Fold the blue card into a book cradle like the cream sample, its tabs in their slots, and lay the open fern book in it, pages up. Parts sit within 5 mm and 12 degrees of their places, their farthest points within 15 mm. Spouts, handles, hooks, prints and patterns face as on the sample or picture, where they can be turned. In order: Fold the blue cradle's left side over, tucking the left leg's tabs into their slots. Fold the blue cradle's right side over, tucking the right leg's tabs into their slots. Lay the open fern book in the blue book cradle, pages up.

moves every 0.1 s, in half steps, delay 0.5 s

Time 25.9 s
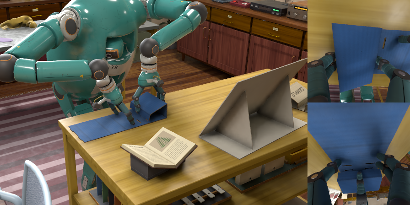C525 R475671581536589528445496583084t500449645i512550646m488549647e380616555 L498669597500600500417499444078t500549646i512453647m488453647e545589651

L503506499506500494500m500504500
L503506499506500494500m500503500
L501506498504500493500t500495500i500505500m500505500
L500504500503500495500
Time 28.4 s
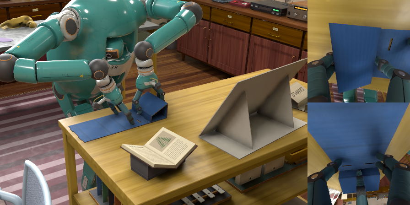C525 R475671580535589529445495583079t500452646i512546647m488549647e380615555 L499670597510599506418512444071t500546645i512457646m488457646e540589647

R480486486505522507500 L513502510
R478490487503520506500 L514502508
R477488484503520506500 L514502508
R477490484503520506500e495426516 L513502510
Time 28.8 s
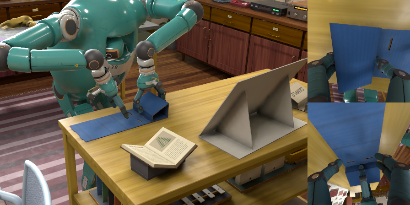C525 R471662578536590525458491590080t500451646i512547647m488549647e376605555 L500670598509599506418511444071t500546645i512458646m488458646e541587648

R482494487503516506500 L511502509
R490496494501508503500 L509502505
hold
R500502500500500500500
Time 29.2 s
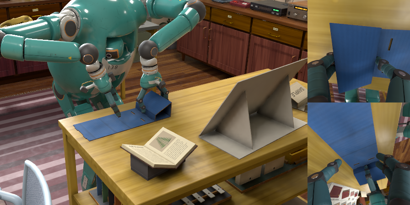C525 R467658575535591521476487596083t500450646i512549646m488549647e372594557 L503670600509599506418511444071t500546645i512458646m488458646e543587650

R500502500
hold
hold
L500498500t500494500i500505500m500505500
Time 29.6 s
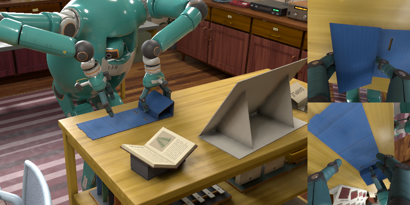C525 R463656572533592519487485598083t500450646i512549646m488549647e372580560 L505670602509599506418511444071t500546645i512458646m488458646e545587652

L501494498500500500500t500499500i500500501m500500501
L501490498499500502500t500501500i500498501m500498501
L500486500497500505500t500503500i500497500m500497500
L500482500495500509500t500504500i500497500m500497500
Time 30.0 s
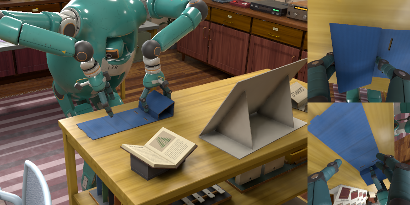C525 R463656572533592519487485598083t500450646i512549646m488549647e372580560 L505670602509599506418511444071t500546645i512458646m488458646e545587652

L502478501494500510500t500504500i500496500m500496500
L503474502493500512500t500502500i500496500m500496500
L505472503490500513500
L503482502492500509500
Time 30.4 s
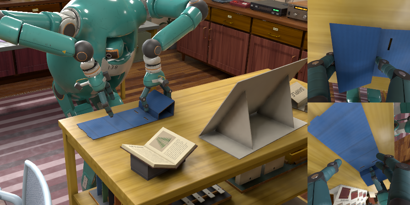C525 R463656572533592519487485598083t500450646i512549646m488549647e372580560 L506669602509599506418510444074t500547645i512456647m488456647e546586652

hold
Lm500499500
hold
R498500499502502501500t500506499i500495500m500496500 Lt500494500i500505500m500504500
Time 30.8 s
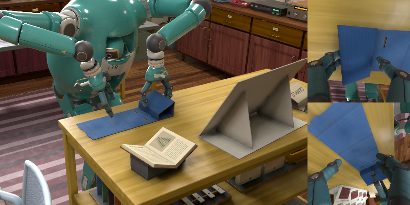C525 R463656572533592519487485598083t500450646i512549646m488549647e372580560 L506664602501600501417502444082t500551645i512452647m488452647e550584656

R490500494501514505500t500511493i500487491m500488491e518436513 L505504503496500507500t500488493i500512490m500512491
R478502487503530511500t500512489i500487489m500488490e530398524 L510508506491500516500t500488491i500512489
R466504478507546516500t500509489i500487486m500487486 L512508507487500518500t500492491i500513486m500513486
R460506474509556517500t500511490i500489491m500489491 L510508506487500518500t500489490i500511492m500511491
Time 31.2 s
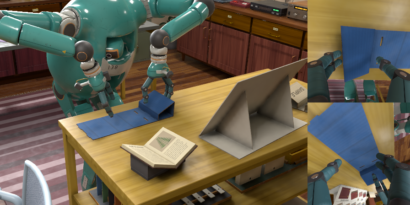C525 R463656572533592519487485598083t500450646i512549646m488549647e372580560 L506662602497600498417496444083t500551645i512451646m488451647e553584659

R454510471508560518500i500490495m500489494 L509504505487500518500t500491492i500510495m500511494
R456514472508560521500i500491498m500490498 L509504505489500519500t500494495i500502499m500502498
R458520473508560521500t500502499i500495500m500494500e524472510 L509506505490500517500t500497498i500504499m500504499
R460524474508558521500t500503500i500495500m500495500e527478504 L509506505488500516500t500497500
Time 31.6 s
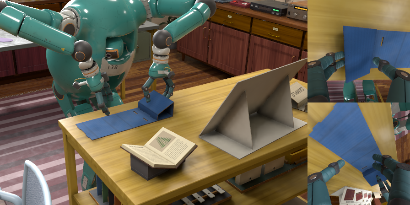C525 R460657571532593517499483599060t500460640i512537639m488538640e375568563 L507663602492600494418490444061t500540640i512462639m488462640e556586663

R466524478508552518500t500506500e526488499 L507502504487500518500t500505504m500503499
R475524483507544516500t500504500i500500499m500500499e525496494 L507500504487500518500t500497500i500501500m500501500
R484520488506532510500t500505499i500499499m500498499 L507500504487500518500
R491514492503520506500t500499500i500499500m500499500 L507500504490500517500
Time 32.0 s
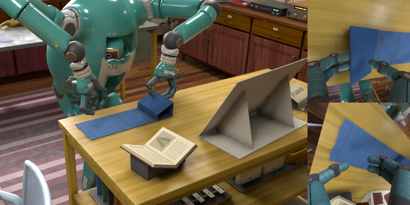C525 R451659565525596511543479588037t500471630i512525630m488525631e379555568 L509664604478597485420474446039t500529630i512473631m488473631e563590671

R495508497501510503500t500502499i500497500m500497500 L503502502494500510500
Rt500502501i500500501m500500501
Rt500503499i500499499m500498499 L500500500
Rt500501500i500501500m500501500
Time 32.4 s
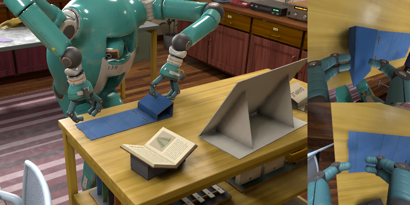C525 R443664560515598509576483563028t500476630i512521630m488521631e385552568 L510664604466591477425459449037t500530631i512476630m488475630e568595680

hold
Ri500501501
L499500502
hold
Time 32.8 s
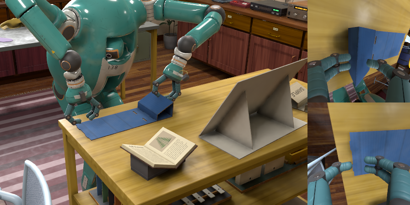C525 R442666559514599509582484554024t500478629i512519630m488519630e386553567 L511664605459587472428450451032t500525629i512476630m488475631e570599685

hold
hold
R498508499 L498506499
R497518498 L495512497
R498528496 L491518495
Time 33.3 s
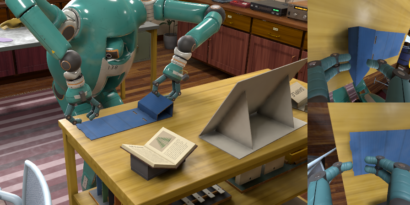C525 R442666559514599509582484555024t500479629i512520631m488520630e386553567 L510664605459587472428450451032t500525629i512476630m488475631e570599685

R498532496e512518484 L492520493
R496530495 L493520496
R498526496 L497518498499502502500
R498520499 L500516500
R499514497 L500516500i500501500m500501500
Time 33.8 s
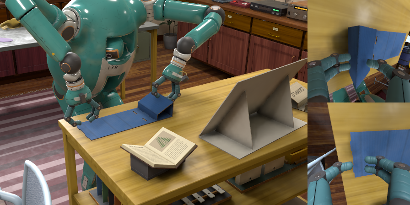C525 R442669559514599509582484555024t500479629i512520631m488520630e387554566 L510666605459587472428451451032t500525629i512476630m488475631e570599685

L500516500t500497500i500503499m500503499
hold
Lt500497501
hold
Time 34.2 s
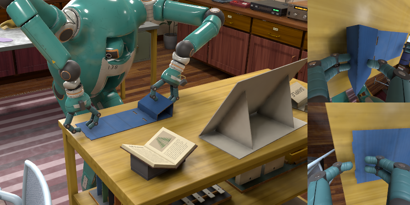C525 R441675558514599509582484555024t500479629i512520631m488520630e388558563 L509669603458586472428449452034t500526628i512475630m488475631e569602683

Li500502500
R500504500
hold
R501504498t500500501
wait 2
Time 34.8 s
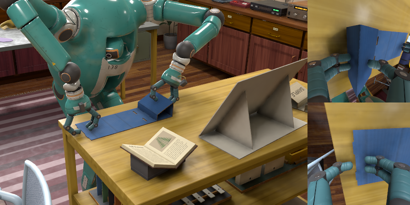C525 R441676558514599509582484555024t500479629i512520631m488520630e389559562 L509669603458586471428449453034t500527627i512476630m488476630e569602683

R504504500t500499502
R511504502 L500516500
R516504505
R517504507t500499502
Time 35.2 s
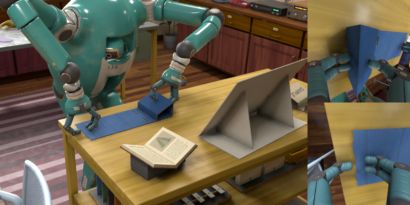C525 R441676558513599509582484555023t500479628i512520631m488520630e389559562 L509669603458586471428449453034t500527627i512476630m488476630e569602683

R510504506
Rt500500502
hold
Rt500502502
hold
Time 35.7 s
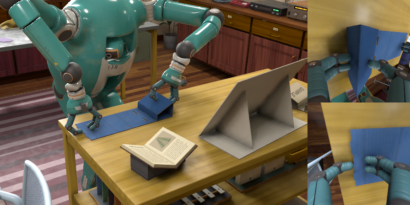C525 R443676558513599508582484555024t500479629i512520631m488520630e391559562 L509669603458586471428449453034t500528627i512476630m488476630e569602683

R505500503t500503501
R507494504t500503501
R507488504t500504500
R505480503t500506499
R507470504t500507497
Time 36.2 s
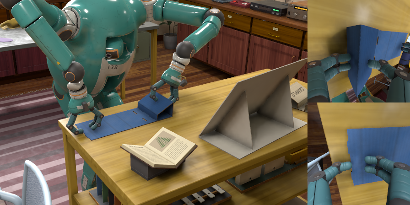C525 R444676559513599508582485555026t500477630i512520631m488520630e392559562 L509669603458586471428449453034t500528627i512476630m488476630e569602683

R512464507t500508496
R517460510503500499500e491480516
R521460512505500496500t500509495e486484515
R526462515505500491500t500511494
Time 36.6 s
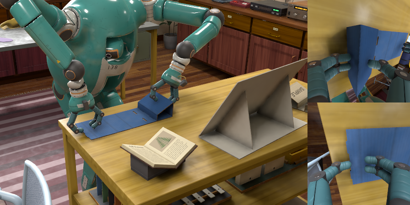C525 R444674559513599508582484555028t500475633i512520631m488520630e391558562 L509669603458586471428449453034t500528627i512476630m488476630e569602683

R529466517506500490500t500512494
R528472516507500488500t500512495
R521484512509500489500
R501506498510500487500t500508498
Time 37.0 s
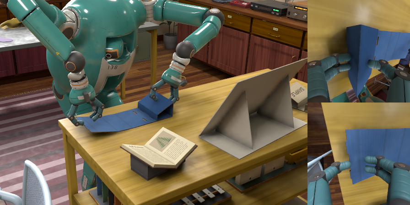C525 R445666560513599509582484555029t500474633i512520631m488520630e388555565 L509669603458586471428449453034t500528627i512476630m488476630e569602683

R477526484510500487500
R467536476513500482500t500501502
R467540476516500477500t500499504
R477538484513500478500t500494504
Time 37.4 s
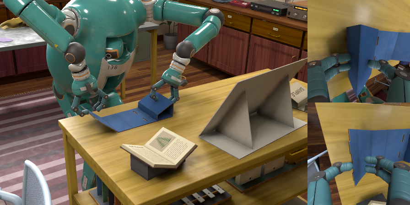C525 R449658563520597513581477554022t500481626i512520631m488520630e383553568 L509669604458586471428449453034t500527627i512476630m488476630e569602684

R489534491511500481500t500494503
R498530496510500487500t500495502
R502526501507500492500t500497501
R502516501
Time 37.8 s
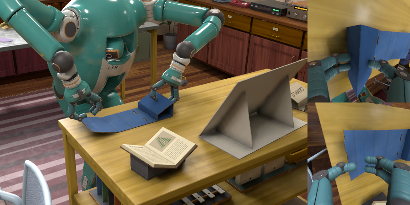C525 R445663559531593521577463551017t500486626i512520631m488520630e376558568 L509669604458586471428449453034t500528627i512476630m488476630e569603684

hold
hold
hold
hold
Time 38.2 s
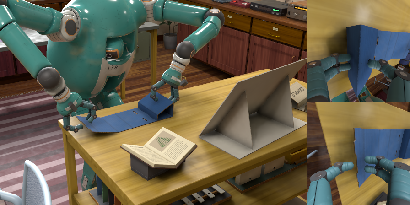C525 R443670558542586528572449547023t500480629i512520631m488520630e372566566 L509669604458586471428449453034t500528627i512476630m488476630e569602684

hold
R501502498
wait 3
R503500499t500506500i500495500m500495500
R504500500
R506498501i500495500
R505498503499500502500t500503500i500495500m500495500
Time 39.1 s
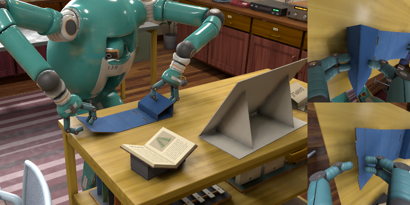C525 R443671558543586529572449547024t500479630i512520631m488520630e371568565 L509669604458586471428449453034t500528627i512476630m488476630e569602683

R505496503t500502500i500495500m500495500
R506494501496500502500t500503500i500495500m500495500
R506492501494500510500t500499500i500495500m500501500
R505490503489498519500t500501499i500499500m500499500
R505488503481498528500t500504496i500498498m500498498
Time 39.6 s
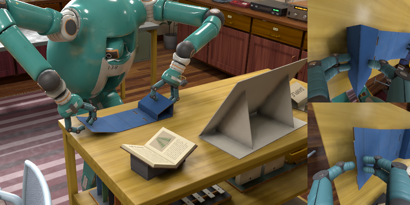C525 R443671558543586529572449547014t500484630i512516631m488516630e371568565 L509669604458586471428449453034t500528627i512476630m488476630e569602683

R504488505476498537500t500508495i500496497m500495497
R505494503476500537500t500508495i500495497m500495497
R504500500478500534500m500495498
R504502498478500534500t500507496i500494498
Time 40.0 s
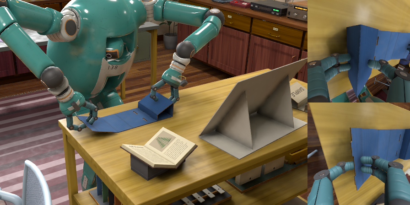C525 R444670559539588526574453549009t500485630i512511631m488511630e372567565 L509669604458586471428449453034t500528627i512476630m488476630e569602683

R505504499474500536500m500496499e514666457 Le498506496
R507504500472500539500
R511504502471500541500
R510506503471498541500e601580466
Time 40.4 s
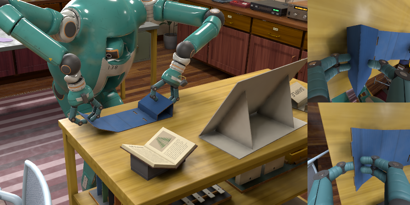C525 R445668560516598512581480555007t500486629i512511630m488510629e374569563 L509669603458586471428449453034t500528627i512476630m488476630e569602683

R511506504474498540500e605548471
R511508504477498535500i500496498e601520478
R510510506481498533500t500508496m500497499e593492480
R510512506483498529500t500508497i500497499m500497499e589474482
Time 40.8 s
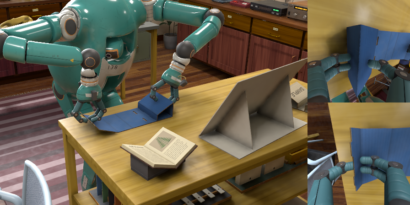C525 R445668560491599494583511555007t500486629i512510630m488510629e377600554 L509669603458586471428449453034t500528627i512476630m488476630e569602683

R510512506486498524500e583468488
R507508504493500517500i500497499m500497499e552478494
Rt500507496i500497499e524490498
R503506499501500503500t500508496
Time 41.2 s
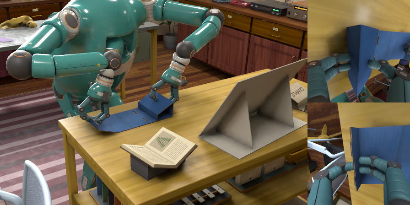C525 R446668560464590475575544549004t500487628i512508629m488507628e397611548 L509669603458586471428449452034t500528627i512476630m488476630e569603683

Rm500498500
Rt500508495
R500506500503500499500t500507496
R495504497517500480500t500502498i500499499m500499499e449460500
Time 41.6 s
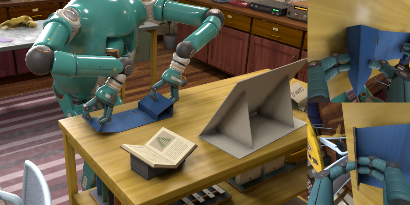C525 R447669561450579466566561543000t500489629i512505628m488505628e412606546 L509669603458586471428449453034t500528627i512476630m488476630e569602683

R488502493535500456500t500499500i500501500m500501500
R487496495543500442500t500498500i500502500m500502500
R490494497542500439500t500497500i500503500m500504500
R497492501545500436500t500496500i500505500m500505500
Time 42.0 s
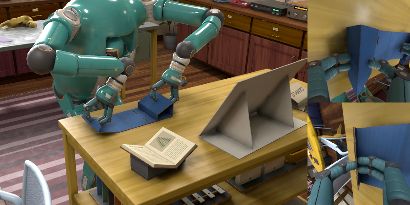C525 R447669561449579466566561543000t500489629i512505629m488505628e413605546 L509669603458586471428449452034t500528627i512476630m488476630e569603683

R502492504547500435500t500489499i500513501m500513501
R504496500542502439500t500482499i500517501m500520502
R505504499537504445500t500481505i500526509m500526510
R513510501527502458500t500480514i500524516m500523516
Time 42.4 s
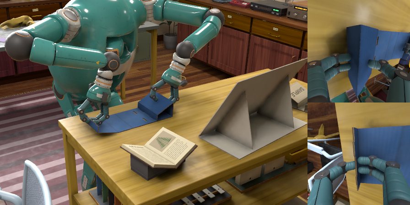C525 R446669560474595483579531553002t500487630i512506629m488506629e392593549 L509669603458586471428449452034t500528627i512476630m488476630e569602683

R524512507516502472500t500477514i500525513m500523513
R533510519510500483500t500482510
R536502526507500488500i500512503m500512503
R544478532511498485500t500488502m500507501
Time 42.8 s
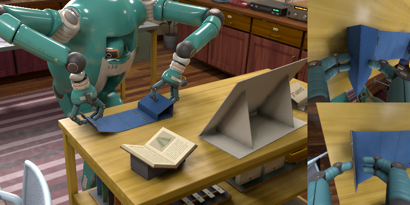C525 R446668561520597515580475554025t500476629i512518630m488518630e371574562 L509669603458586471428449453034t500528627i512476630m488476630e569602683

R552432537516498481500t500490501
R561400538518500478500i500501500
R567404544516500477500
R575426551515500479500t500501500
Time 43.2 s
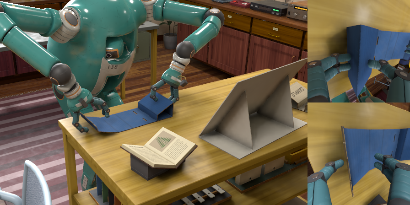C525 R451668563542587527572450548075t500455643i512547645m488547645e369573564 L509669603458586471428449453034t500528627i512476630m488476630e569602683

R583446553513500482500t500503501
R583472553510498487500t500504501
R578498553508500491500t500504501
R569522545504500493500t500503500e556548456
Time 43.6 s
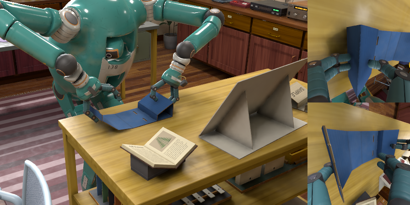C525 R461655570551579534566439544095t500442645i512554647m488553646e369571565 L509669603458586471428449453034t500528627i512476630m488476630e569602683

R550542534
R530536520
hold
R489488491501500498500t500497500
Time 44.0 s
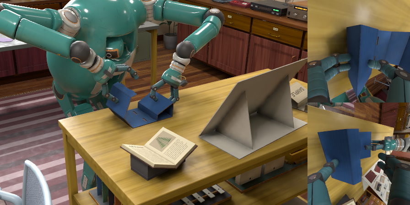C525 R478642582560569540557427538094t500443645i512554647m488554646e373575560 L509669603458586471428449453034t500528627i512476630m488476630e569602683

R468458475505500496500t500495500
R449452461507500492500t500496500
R436470455505500491500
R429488451504500493500
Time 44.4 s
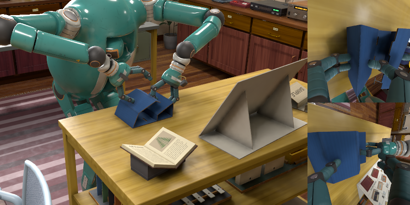C525 R490647589562566542555425537088t500448645i512554647m488554646e384584553 L509669603458586471428449453034t500528627i512476630m488476630e569603683

R426496448503500495500t500501500
R426504448502500497500e462476541
R429516451502500497500e466496531
R432530453e472512521
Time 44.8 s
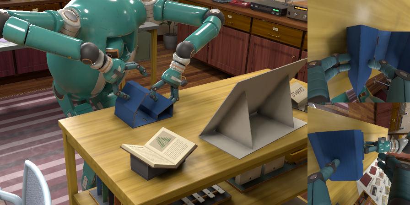C525 R483641585564564543553423535092t500444645i512554647m488554646e376578558 L509669603458586471428449453034t500528627i512476630m488476630e569603683

R436544455e480520511
R452540467502498501500e489518503
R477522484
hold
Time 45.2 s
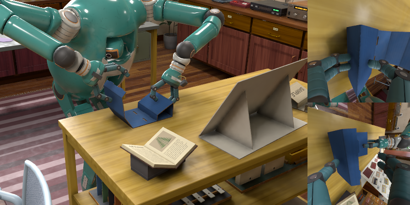C525 R467639574567560544550420533092t500444645i512554647m488554646e365569569 L509669603458586471428449453034t500528627i512476630m488476630e569603683

hold
hold
R511506504
R525510512500502500500
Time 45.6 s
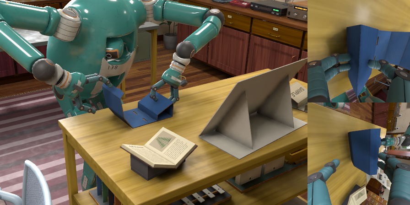C525 R454646565568558545549419533092t500444645i512554647m488554646e361572572 L509669603458586471428449453034t500528627i512476630m488476630e569603683

R546508524
R561504538
R574508548498500503500
R577516550496500507500
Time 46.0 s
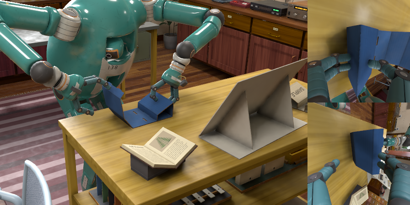C525 R453647565567559545549419533092t500444645i512554647m488554646e361573571 L509669603458586471428449453034t500528627i512476630m488476630e569603683

R567524544491500511500
R552528535487498518500
R536530526483498525500
R523530516481500528500m500498501
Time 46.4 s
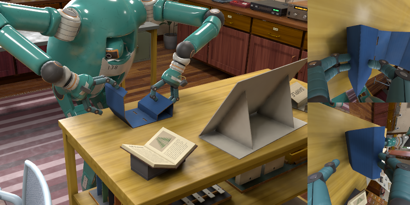C525 R462648570568559545549419532093t500444645i512554647m488554646e364574567 L509669603458586471428449453034t500528627i512476630m488476630e569603683

R514528508479500532500i500498500e553502473
R508526502479500532500i500497501m500496501
R504518498486502520500m500498500
R499508497493502508500t500504501i500496501m500496501
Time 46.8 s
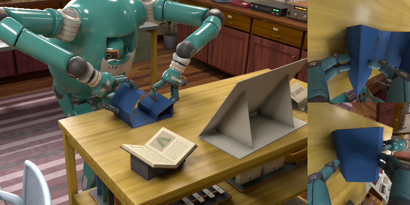C525 R477653580562567541556426537094t500444645i512555646m488555646e375578558 L509669603458586471428449453034t500528627i512476630m488476630e569603683

Rt500506501i500495501m500495501
Ri500495500
Rt500504500m500496500
R501502498t500505500i500495500m500496500
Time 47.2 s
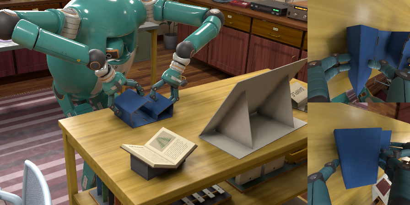C525 R480659583545584531570446547094t500445645i512556646m488556647e387580552 L509669603458586471428449453034t500528627i512476630m488476630e569603683

Rt500507500i500495500m500495500
Rt500506500
Rt500504500i500497500m500497500
Rt500502500i500498500m500498500
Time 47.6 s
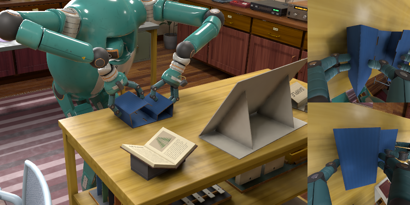C525 R480660582542586528572449548090t500447646i512554647m488554647e388580552 L509669603458586471428449453034t500528627i512476630m488476630e569603683

R501500498503500499500t500502500i500499500m500499500
R496498495509500489500t500501500
R491496492516500477500t500500501i500501500m500501500
R487494490519502472500t500499500i500501500m500501500
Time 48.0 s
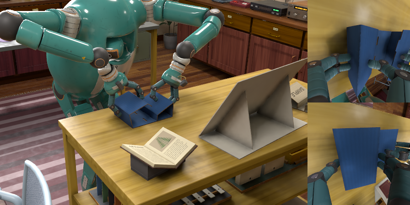C525 R480660582542586528572450548088t500448646i512553647m488553647e389580552 L509669603458586471428449453034t500528627i512476630m488476630e569603683

R487494490519502472500
R485492489518502473500
R478484482517500475500
R472472477515500479500
